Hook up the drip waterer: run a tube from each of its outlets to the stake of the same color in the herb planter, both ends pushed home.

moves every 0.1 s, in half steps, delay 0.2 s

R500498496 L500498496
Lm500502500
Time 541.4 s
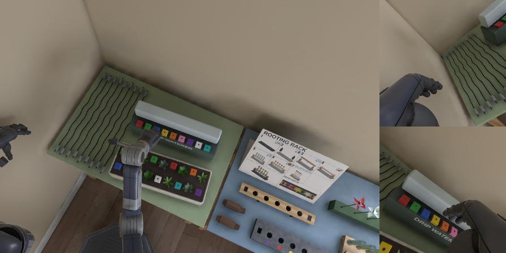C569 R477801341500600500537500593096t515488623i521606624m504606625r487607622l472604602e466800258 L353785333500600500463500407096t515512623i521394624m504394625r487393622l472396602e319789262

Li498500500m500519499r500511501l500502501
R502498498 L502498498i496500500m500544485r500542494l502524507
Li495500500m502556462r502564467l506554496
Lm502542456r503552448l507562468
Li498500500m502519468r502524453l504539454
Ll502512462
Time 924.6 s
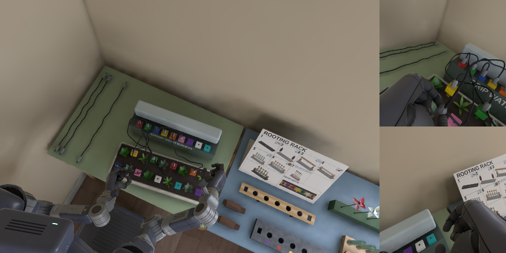C569 R543795315468566567590500544011t517528606i517566608m507543574r490540566l479539559e488821255 L458828313569560541555494417000t515465605i518443608m506455563r490457556l478458551e367828272

L531516517498498498500
L523518514
L517518510
L509516507
L504512502
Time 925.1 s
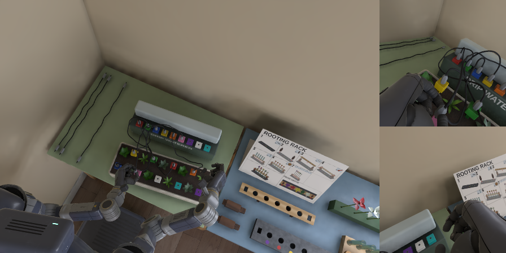C569 R543795315468566567590500544011t517528606i517566608m507543574r490540566l479539559e488821255 L466832319569560541556492418000t515465605i518443608m506455563r490457556l478458551e374829268

L500510500
L498510498
hold
L496506500498500500500
hold
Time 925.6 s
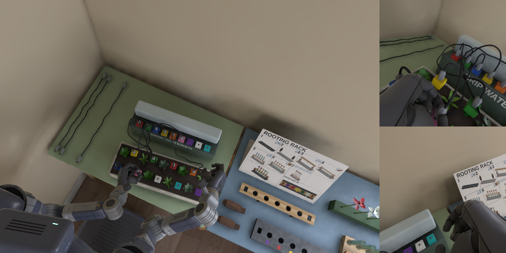C569 R543795315468566568590500544011t517528606i517566608m507543574r490540566l479539559e488821255 L468836320569559541556492418000t516465605i518443608m506455563r490457556l478458551e375829268

hold
L496506500
L496510500500498502500
L496512500492494505500
L496512500488490505500
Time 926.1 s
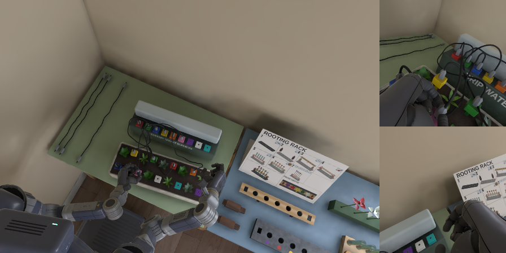C569 R543795315468566568590500544011t517528606i517566608m507543574r490540566l479539559e488821255 L468836319569560541557491418000t516465605i518443608m506455563r490457556l478458551e375829268

L494510499501498494500
L492512497513508487500
L494512497508514501500
L498510498498512518500
L496510498503502508500
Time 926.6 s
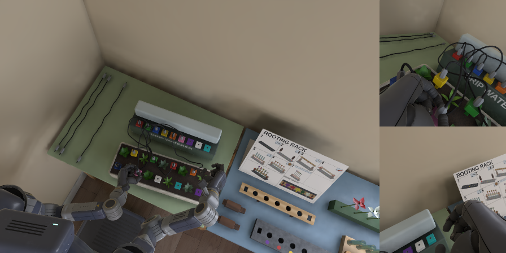C569 R543795315468566568590500544011t517528606i517566608m507543574r490540566l479539559e488821255 L468837319571557541556490418001t517465605i518443608m506455563r490457556l478458551e374829269

L494510496513492491500
L494510497505494492500
L496510500492498501500
L496510500490500505500
hold
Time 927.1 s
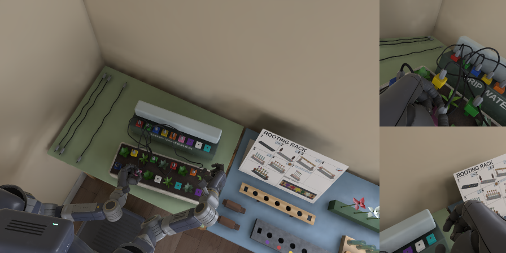C569 R543795315468566568590500544011t517528606i517566608m507543574r490540566l479539559e488821255 L468837319570557543556493417000t517465605i519443608m506455563r490457556l478458551e373829269

hold
L496508498
L496506500t503484492i503515490m500500502r500501502l500501501
L494504499t502495498i501504497m500501507r500502506l501502505
L496500500t501503501i499495499m500502508r500501506l501503506
L496490500t501504502i499494500m500500506r500502508l501502507
L496478500t500505502i499494500m500500506
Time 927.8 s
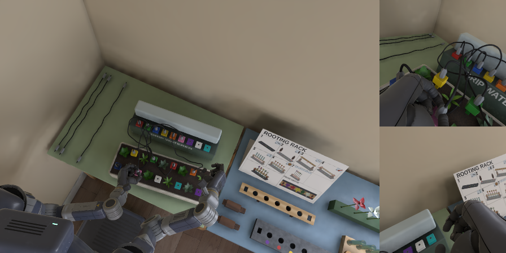C569 R543795315468566568590500544011t517528606i517566608m507543574r490540566l479539559e488821255 L468837319569560541556491418001t517465605i519443608m506456565r490458558l478459552e374829269

L496468500i499497500m500500502l500500502
L496468500t500501500m500500503l500500501
L496480500t500499499i500501500m500499502
hold
Lm499499502
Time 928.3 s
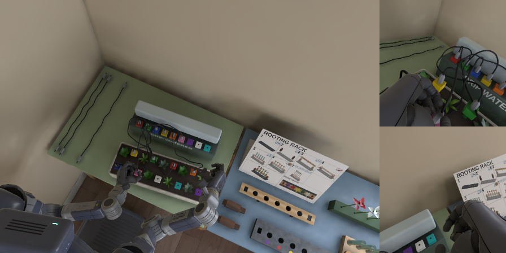C569 R543795315468566568590500544011t517528606i517566608m507543574r490540566l479539559e488821255 L467831319569560540556491418009t517470607i518436608m507457573r490460566l478461559e376829268

hold
Lt500496500i501504500m499500500
Li501505500m500500499
L498498500t500496500i500505500
Li500505500
Lt500498500i500505500
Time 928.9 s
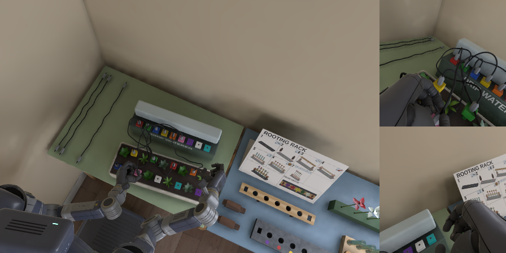C569 R543795315468566568590500544011t517528606i517566608m507543574r490540566l479539559e488821255 L467831320569560541556491418002t518465606i519441608m506456574r490460566l478461559e376829268

Li501505500
Lt500498500i501505499
Lt500497500i501505499
Li501505499
Lt500496500i501505499
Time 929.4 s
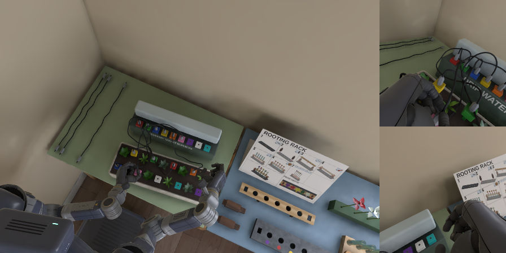C569 R543795315468566567590500544011t517528606i517566608m507543574r490540566l479539559e488821255 L467831320569560541556491418000t518463607i519446608m506457574r490460566l478461559e376829268

Lt500495499i500501499
Lt501489493i502511492m500500499r500500499l501500499
Lt502478484i504521482m500500497r500500497l501500497
Lt505472476i507527474
Li507527475m500500497r500500497
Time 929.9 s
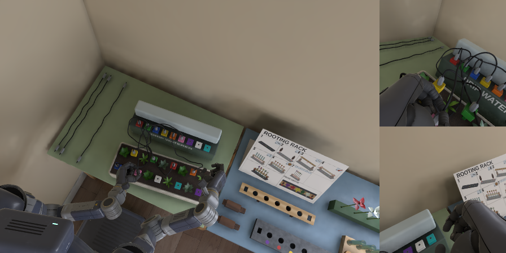C569 R543795315468566568590500544011t517528606i517566608m507543574r490540566l479539559e488821255 L467831320569560541556491418000t518461606i519447608m506456573r490460565l479461558e376829268

Lt504474478i506525477m500500497r500500497l501499497
Lt504474479i506525478m500500497
L498498498m500500497r500500497
L498500498m500500497r500499497l500500498
L496504498m500500497l500500498
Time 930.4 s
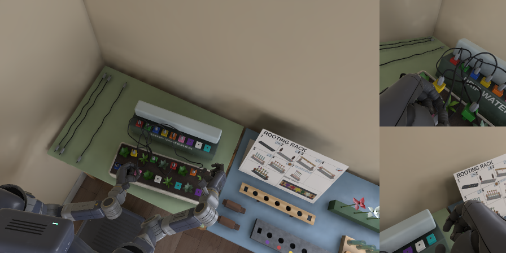C569 R543795315468566567590500544011t517528606i517566608m507543574r490540566l479539559e488821255 L467831320569560541556491418000t519459606i519449607m506456569r490460561l479460554e376829268

L494508496500498500500m500500497r500499498
L494512496500488500500m500500497r500499498l500499499
L494518496500482500500t504475479m500499498l500499499
L496526496500496502500r499499499
L496532498498516502500m500499499r499499499l500499499
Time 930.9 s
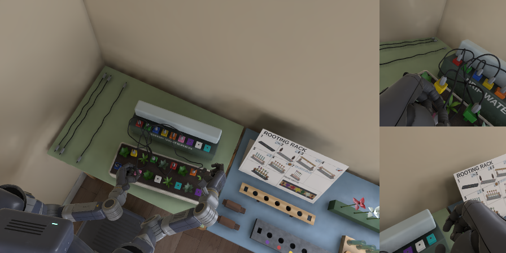C569 R542795315468566568590500544011t517528606i517566608m507543574r490540566l479539559e488821255 L467831319567559545560491421000t519458605i520450607m506456564r490459557l479460552e377829268

L494534501498524504500
L494530501498522504500r500499499
L492532499498504504500
L492530497498484504500
L492528495497476506500
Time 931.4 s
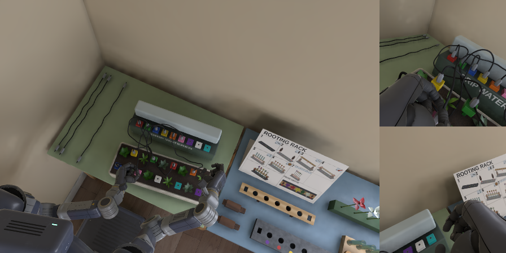C569 R542795315468566568590500544011t517528606i517566608m507543574r490540566l479539559e488821255 L467833319573558536550491414000t519459605i520450606m506455563r490458556l478458551e371828269

L494524496497478506500
L494522497498494504500
L494520499498512504500
R496496500 L494520499498514502500
hold
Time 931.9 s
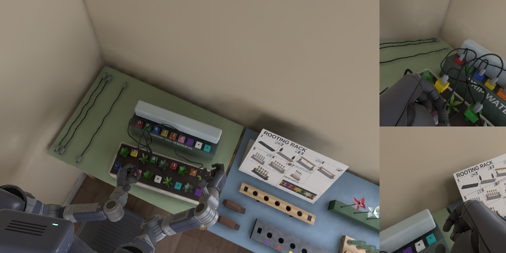C569 R543795315468566568590500544011t517528606i517566608m507543574r490540566l479539559e488821255 L467833319568559545560491420000t519458605i520450606m506455563r490457556l478458551e377829268

hold
L494520497500500504500
hold
Rt500499500i500501500 L494518497t503475480i505524479
L494514499t501482487i503516487m500500503r500501502l500501501
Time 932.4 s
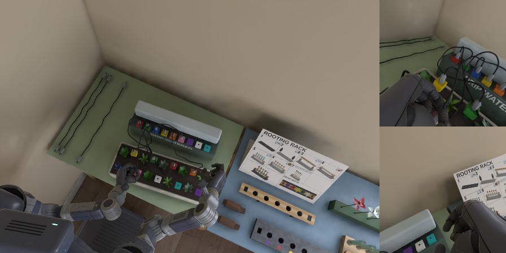C569 R543795315468566568590500544011t517528606i517566608m507543574r490540566l479539559e488821255 L467833319570558542556491418000t519458605i520450606m506455563r490457556l478458551e374829269

L494508499t499498498i500499498m500501506r500502506l501501503
L494502499t498512502i498486501m500503509l501502507
L494498497t498515503i498483502m500501508l500501505
L485496493t496517504i497484502m500500506r500500502
L475490486t498508500i498494501m500498504r500500502l500500502
L466482479t500501499i499500500r500500502l501501502
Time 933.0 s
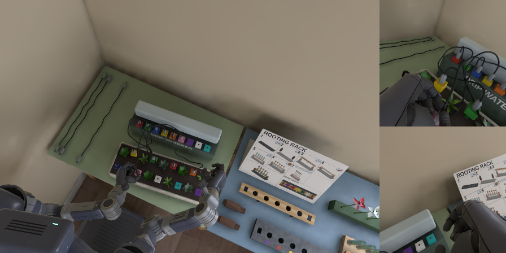C569 R543795315468566567590500544013t517527606i517567608m507543574r490540566l479539559e488821255 L466833319569560541556492418004t519467606i518439607m506458571r490459562l479461557e375829269

L458474474i500502500m500499502r500500502l501500502
L450460472t500498500r500500502
L442448469t500499500i500501500r500500502l500500501
L437440464500500502500m500500499
L430446468499500508500
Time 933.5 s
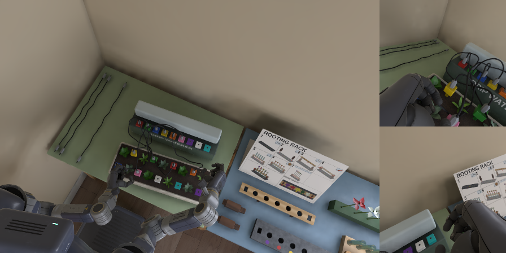C569 R543795315468566568590500544013t517527606i517567608m507543574r490540566l479539559e488821255 L455825313569560541556491418013t517473607i517433608m506456576r490459565l479461559e366828272

L439486491496500520500
L451530514493500532500
L456554526493500536500
L457558528493500538500
L453556530493500538500
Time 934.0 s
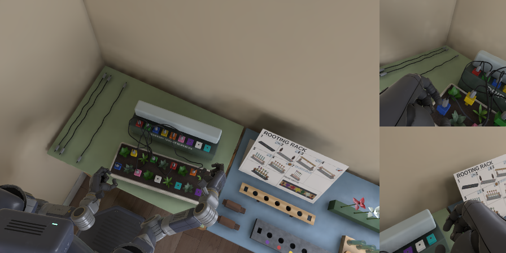C569 R542795315468566568590500544013t517527606i517567608m507543574r490540566l479539559e488821255 L441820309560570539557497418013t517473607i517434608m506456575r490460566l479461560e361827274

L449552530491500537500
L445550529489500535500
R496498500 L443550531489500535500
R487498507500502500500 L439546533489500535500e478492498
R477498516 L435542535487500535500e480494498
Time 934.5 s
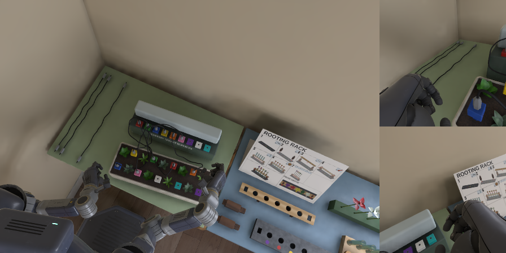C569 R542795315468566567590500544013t517527606i517567608m507543574r490540566l479539559e488821255 L427836318533589532555509417013t517473607i517434608m506456575r490460566l479461560e354825273

R464498523498504500500 L429538534485500535500e483494492
R453496530498506500500 L427534534483498533500e487496489
R443496537498506500500 L423530536481498533500e491496489
R434496545498508500500 L419526537481498533500
R427494552498510498500 L414520541479496530500
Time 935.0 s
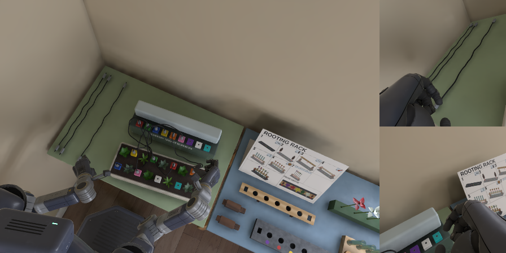C569 R535794321470567568591500541013t517527606i517567608m507543574r490540566l479539559e484822254 L407848327501598519551515416013t517473607i517434608m506456575r490460566l479461560e348823271

R421494557498510498500 L410514540478496528500
R419496557498510500500 L408506542476496526500e517506489
R419496555498510500500 L410498542476496524500e531510495
R425494552498508500500 L418490541476496520500e549516494
R434494546498508500500 L424486538479498516500e569520494
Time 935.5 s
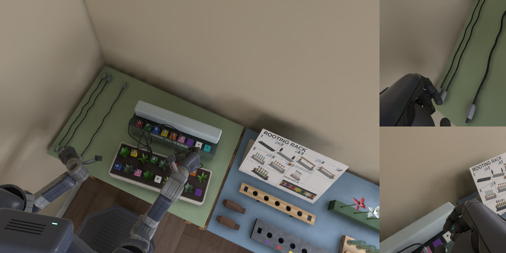C569 R516794335476569569595500532013t517527606i517567608m507543574r490540566l479539559e477823254 L382853337474596497550511414013t517473607i517434608m506456575r490460566l479461560e349824267

R444496539498506500500 L439494531483498511500e573518494
R451496534500506498500 L452508522487498509500e569512496
R460498527 L475524512492500505500e530504499
R468498519500504500500 L492530503e492498501
R483498511 L498518500
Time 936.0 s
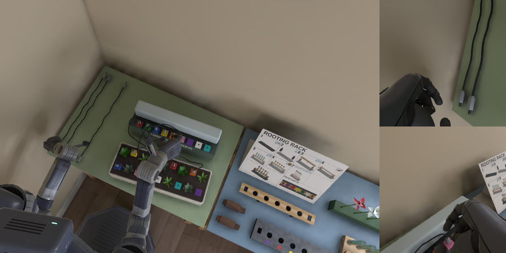C569 R498793348482570569597500525013t517527606i517567608m507543574r490540566l479539559e471821260 L363852346462590478552500415013t517473607i517434608m506456575r490460566l479461560e366828265

L498506498
hold
hold
hold
hold
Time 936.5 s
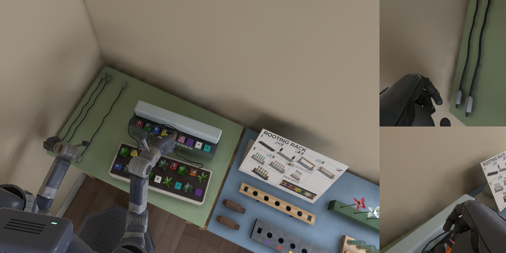C569 R494792351483570569597500524013t517527606i517567608m507543574r490540566l479539559e470820262 L361857347462589476552500414013t517473607i517434608m506456575r490460566l479461560e364827266

L502498496
R500500496
L502498498
hold
hold
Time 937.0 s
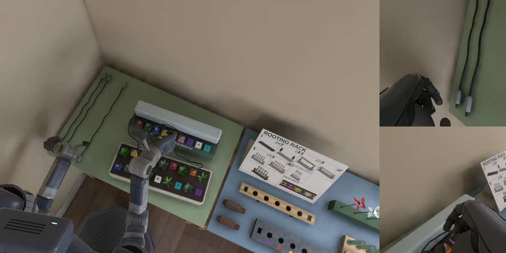C569 R494793351483570569597500524013t517527606i517567608m507543574r490540566l479539559e470820262 L362857347462589477552500414013t517473607i517434608m506456575r490460566l479461560e365828266

hold
L500500500500496504500
L502506500495492508500
L506512499493490509500
L506514497491488511500
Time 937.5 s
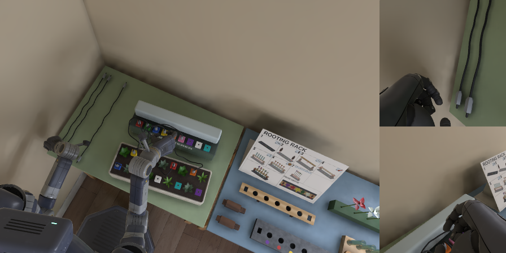C569 R494793351483570569597500524013t517527606i517567608m507543574r490540566l479539559e470820262 L362857347460588475553500415013t517473607i517434608m506456575r490460566l479461560e368828266

L506514501489484513500
L508514503489484515500
L508514505491484515500
L506514503491486513500
L504518502493488511500
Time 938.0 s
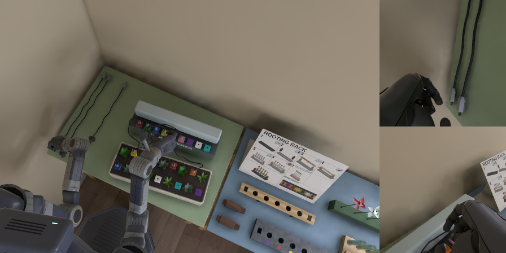C569 R494793351483570569597500524013t517527606i517567608m507543574r490540566l479539559e470820262 L363861347455580461564499424013t517473607i517434608m506456575r490460566l479461560e397826268

L502522500495492508500
L500524498498496504500
L500522498
L504516494
L511512493
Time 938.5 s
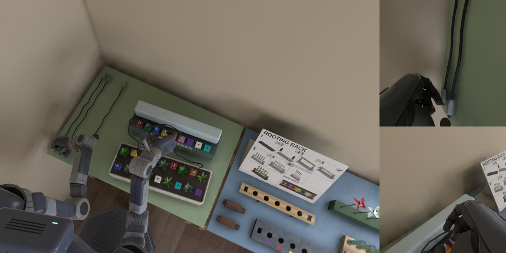C569 R494793351483570569597500524013t517527606i517567608m507543574r490540566l479539559e470820262 L364867348453574453571500429013t517473607i517434608m506456575r490460566l479461560e404823274

L515510493
L515512493498498500500
L510512495494486497500e532486527
L504506500492472495500e548474552
L504502504492466495500
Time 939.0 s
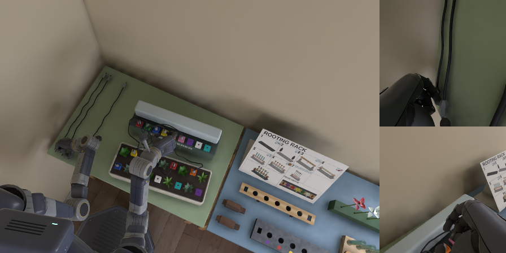C569 R494793351483570569597500524013t517527606i517567608m507543574r490540566l479539559e470820262 L367869346453574452572500430012t517473607i517434608m506456574r490460566l479461560e404823274

L506502504492466495500
L506504503492466495500
L504504502492468495500
L504504500494480497500
hold
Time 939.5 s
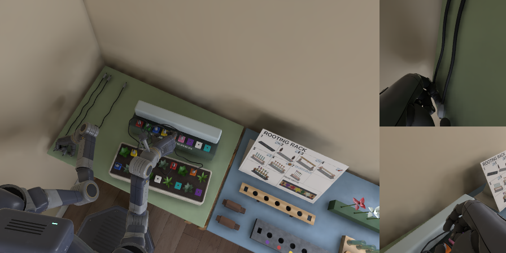C569 R494793351483570569597500524013t517527606i517567608m507543574r490540566l479539559e470820262 L369869347474572435590493456013t517473607i517433608m506456574r490460566l479461560e413816290

hold
L502504498500500498500
Li500502500
hold
hold
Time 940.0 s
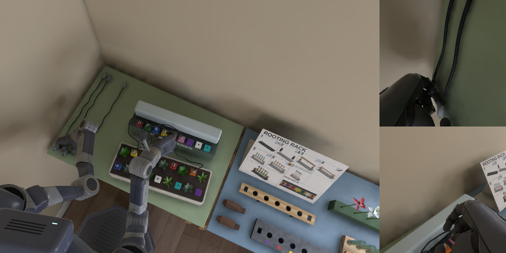C569 R494793351483570569597500524013t517527606i517567608m507543574r490540566l479539559e470820262 L369869347478571433592492462013t517473607i517433608m506456574r490460566l479461560e414813295

hold
Lt500498500i500503500
Lt500495500i500505500
hold
Li500505500
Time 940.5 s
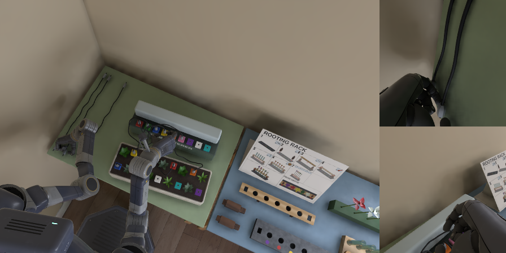C569 R494793351483570569597500524013t517527606i517567608m507543574r490540566l479539559e470820262 L369869347478571433592492462012t517472607i517434608m506456574r490460566l479461560e414813295

Li500505500
hold
Lt500498499i500505500
Li500505500
Lt500497500i500502500
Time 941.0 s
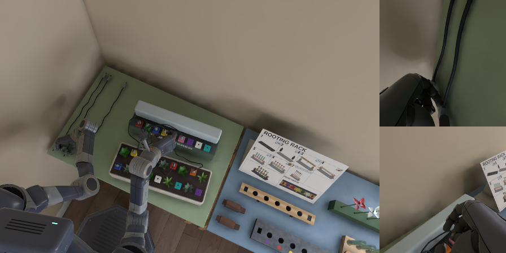C569 R494793351483570569597500524013t517527606i517567608m507543574r490540566l479539559e470820262 L369869347478571433592492462005t517467607i518439608m506456574r490460566l479461560e414813295

Lt501493496i501508496m500500499r500500499l500500499
Lt503482489i504517489m500500497r500500497l501500497
Lt505474481i506525481
Lm500500497r500500497
L500498496t504472480i506526481m500500497r500500497l501500497
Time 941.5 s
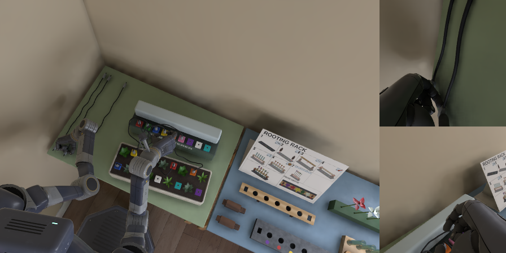C569 R494793351483570569597500524013t517527606i517567608m507543574r490540566l479539559e470820262 L370869347478571433592492462003t517466606i518440607m506456572r490460564l479461557e414813295

R500500498 L500492496t504472479m500500497
L498492496t503473479i506524482m500500497r500500497
Lt502477483i505522485m500500497r500500497l500500498
Lt501481487i504518489m500500497l500500498
L500498498t500485490i503514492m500500497r500499497l500500498
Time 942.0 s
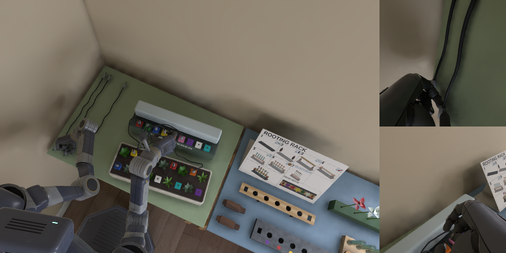C569 R494793351483570569597500524013t517527606i517567608m507543574r490540566l479539559e470820262 L370869347479571433592492462001t519465607i518441607m507456568r490460560l479461555e414813295

Lt499487491i502513493m500500497r500499497l500499498
Lm500500497
hold
Lt502485491m500499498r499498499l500499499
R500500502 Lt505484491i494512492m500499499
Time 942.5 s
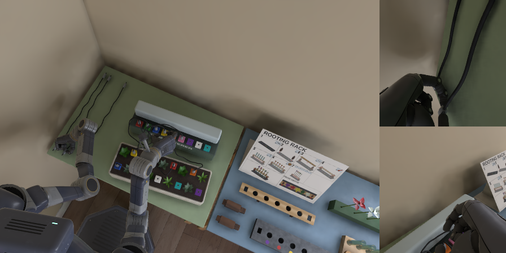C569 R494792350483570569597500524013t517527606i517567608m507543574r490540566l479539559e470820262 L369867347478571433592493462000t515464605i527445607m507456563r490459556l479460551e414813295

Lt507481489i495515489m500499500l500499500
Lt508479487i497518486l500499500
Lt508480487i500520484r500499500
Lt507484490i502517487m500500499r500499499l500499499
Lt505488493i502513491
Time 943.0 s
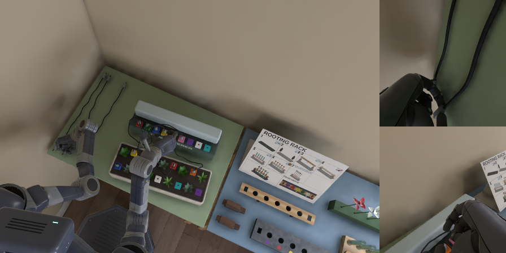C569 R495793351483570569597500524013t517527606i517567608m507543574r490540566l479539559e470820262 L370869347478571433592492462000t516464605i520442609m507455563r490457556l478459551e414814295

Lt503488494i502512492
hold
hold
Rt500497500i500503500 L500486498t500489494i502510494m500500501r500500501l501500501
L500470498t500490495i502509495
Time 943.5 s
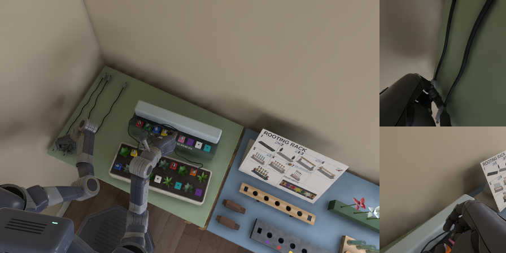C569 R494793351483570569597500524013t517527606i517567608m507543574r490540566l479539559e470820262 L370868347479571433592492462001t520465606i518443607m507455562r490457555l478458550e414813295

L500454498t500491495i502508495
L502444500502502498500t500491496e516490497
L509440507511506493500t499492496i501507496
L517442512519510486500
L521444516524512482500
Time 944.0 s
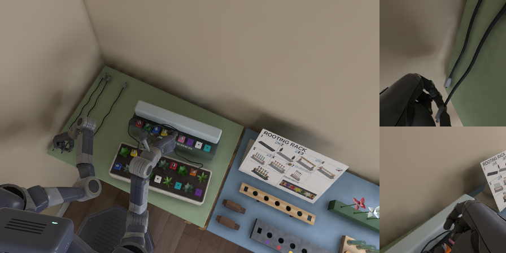C569 R494793351483570569597500524017t517524606i517570608m507543574r490540566l479539559e470820262 L370858348479572434592491461001t520465606i519443607m507455562r490457556l478458551e416813294

L525446518526514482500
L524446520528514480500
L524446520528514480500t500493497
L524446520528514480500
L524448520526514480500e519486492
